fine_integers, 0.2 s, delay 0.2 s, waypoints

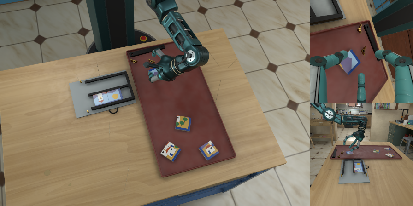R 434 -102 64, -66 9 -74, -24 91 33, 70, tips 0 -43 152, 38 22 153, -37 21 152. Base. Camera 907 -517 1028, -32 29 -90, 58 81 5
43420,-10168,6432,4520,-23853,-2991,7025,0,-4332,15241,3818,2204,15255,-3712,2143,15218,0,0,0

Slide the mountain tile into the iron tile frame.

43571,-10326,5218,4482,-23894,-3011,7027,0,-4391,15251,3766,2236,15250,-3730,2168,15223,-2,1,1
